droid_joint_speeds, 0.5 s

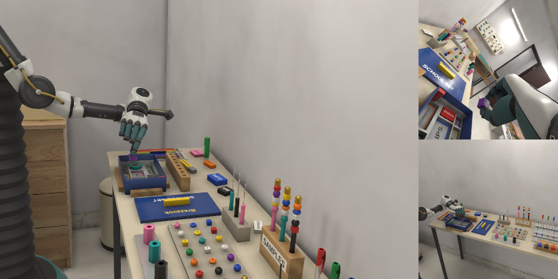R joints 22 13 57 -51 -108 93, 356 -491 114, -43 -37 -83, -25 -83 50, 8, tips 15 31 124, 15 63 125, 7 45 63, -10 43 56, -22 42 51. Torso joints 433. Base. Camera -84 -1481 494, 55 78 -29, 82 -56 5

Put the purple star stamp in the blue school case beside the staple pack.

[-0.01, 0.00, 0.03, -0.01, -0.01, -0.01, 1.00, 0.000, 0.000, 0.000, 0.000, 0.000, 0.000, 0.000, 0.000, 0.000, 0.000, 0.000, 0.000, 0.000, 0.000, 0.000, 0.000, -0.007, 0.014, -0.036]
